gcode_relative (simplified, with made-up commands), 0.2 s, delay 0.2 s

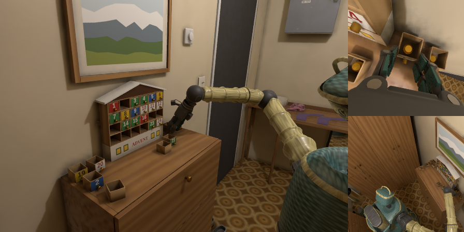R 711 -387 47, 49 -10 -87, -19 -98 0, 49. Camera 368 634 468, 30 -90 -32, -94 -33 3

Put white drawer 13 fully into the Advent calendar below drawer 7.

G91 G1 X-21.5 Y27.3 Z13.3 A-0.1 B-0.5 C-0.6 S37.1
